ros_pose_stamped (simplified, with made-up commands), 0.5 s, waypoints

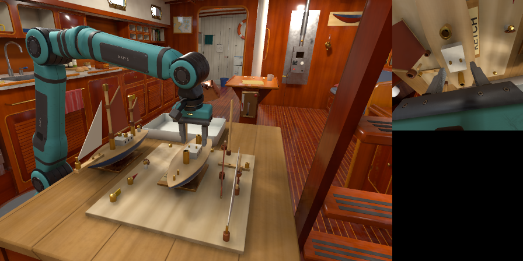R 752 -124 943, 2 21 -98, -100 9 0, 57. Base. Camera 886 -779 1224, -18 92 -35, 98 20 2
pose: {position: {x: 0.7522, y: -0.1240, z: 0.9435}, orientation: {x: -0.670, y: 0.735, z: 0.071, w: 0.076}}
gripper: {position: 0.0570}
base: {forward: 0.0000, left: 0.0000, turn_left: 0.000}

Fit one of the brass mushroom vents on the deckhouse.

pose: {position: {x: 0.6893, y: -0.0504, z: 0.9740}, orientation: {x: -0.560, y: 0.826, z: 0.039, w: 0.054}}
gripper: {position: 0.0283}
base: {forward: -0.0001, left: -0.0001, turn_left: 0.000}
